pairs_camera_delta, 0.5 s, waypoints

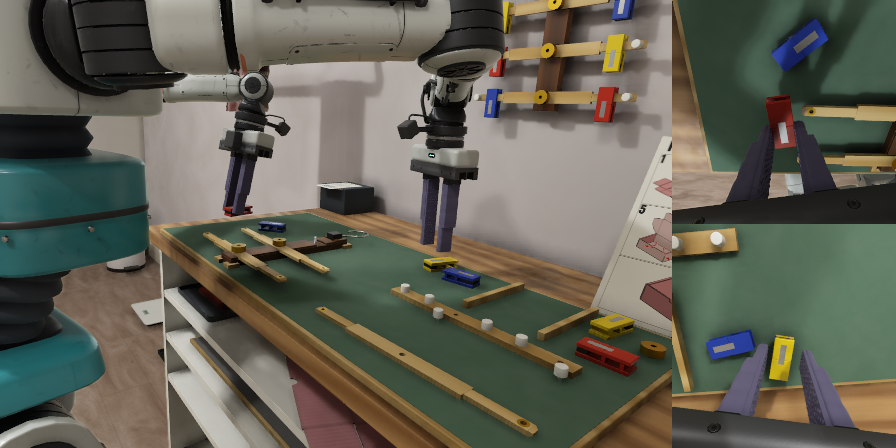R 177 30 826, -4 97 23, -40 -23 89, 38. L -222 -36 1007, -20 98 5, 74 19 -65, 24. Base. Camera 279, 4 -97 -23

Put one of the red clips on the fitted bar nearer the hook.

R: position x=+0 y=+0 z=+0 | L: position x=-12 y=+2 z=-9 rotation rx=-0.7 ry=+10.4 rz=+2.7 grip=-6 | base forward=+0 left=+0 turn_left=+0.0
